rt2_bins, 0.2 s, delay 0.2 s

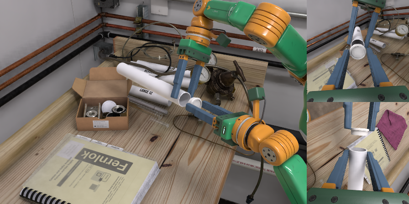R 373 -260 1163, 41 41 -81, 85 15 50, 40. L 357 -195 1167, 27 -95 -16, -95 -24 -20, 39. Camera 653 385 1611, -25 -79 -56, -95 30 0

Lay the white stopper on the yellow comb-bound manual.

0 128 128 128 128 128 128 254 128 128 128 128 128 128 167
